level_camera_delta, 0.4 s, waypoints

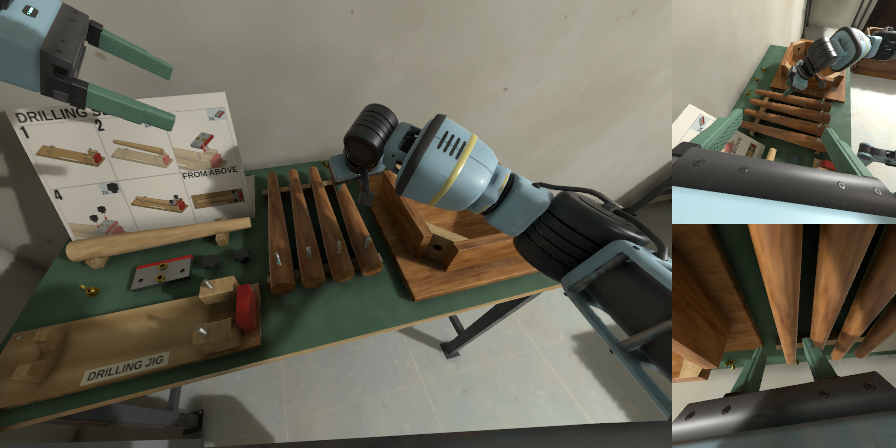R 34 374 469, -11 86 49, -94 7 -33, 52. L -229 119 337, 69 61 39, 35 19 -92, 110. Base. Camera 470, 0 75 66, 100 0 0

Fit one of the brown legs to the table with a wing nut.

R485510511489510505500 L503497502500500500500
